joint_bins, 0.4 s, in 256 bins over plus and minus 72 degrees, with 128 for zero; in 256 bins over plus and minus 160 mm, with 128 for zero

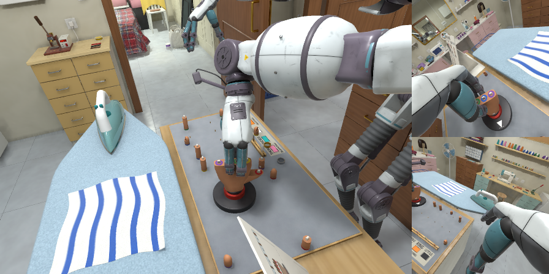R joints 76 76 -42 113 -94 64 -156, 662 -364 267, -6 25 -97, 97 24 0, 119, tips 21 -14 152, 30 130 154, 6 130 155. L joints 116 38 -103 101 67 -105 140, 737 209 135, 0 -3 -100, -21 -98 3, 21, tips 22 -35 153, 33 -77 155, 10 -77 154. Torso joints 477. Camera 873 660 573, -13 -79 -60, -97 23 -10

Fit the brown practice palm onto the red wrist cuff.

128 128 128 128 128 128 128 255 128 128 128 128 128 128 128 128 128 128 128 128 128 127 128 127 14 128 128 128 128 128 128 128 128 128 128
